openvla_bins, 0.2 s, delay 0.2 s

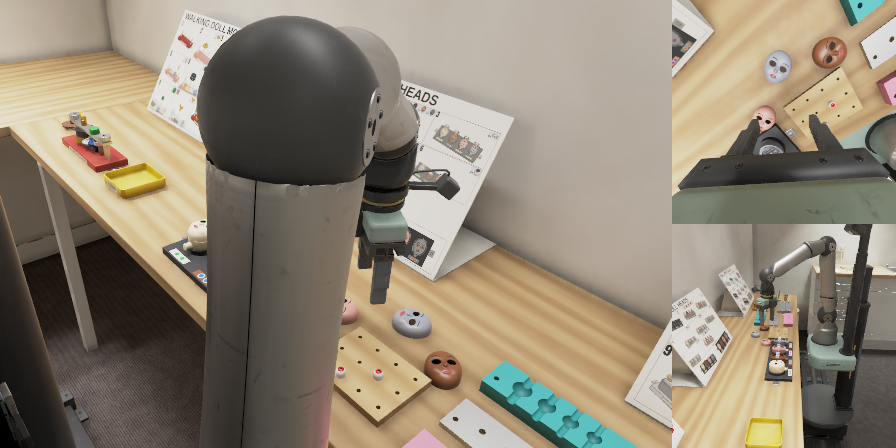R 50 75 761, -5 85 52, 17 52 -84, 70. Base. Camera 558, 5 -86 -52

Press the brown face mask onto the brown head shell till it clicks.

156 148 116 127 138 134 163 128 128 128
